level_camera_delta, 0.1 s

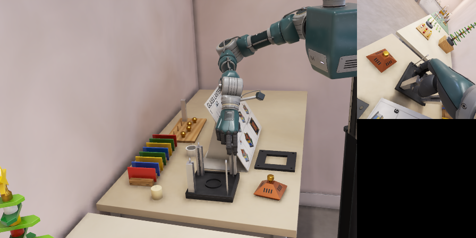R 139 590 1181, -2 100 0, -25 -1 -97, 18, tips 15 31 124, 24 63 125, 6 63 125, -10 43 56, -22 42 51. Base. Camera 714, -3 36 93, 100 9 0

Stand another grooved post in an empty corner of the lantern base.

R498503499499500502485t501512497i500495498m500494497r500500500l500500500 B500500500
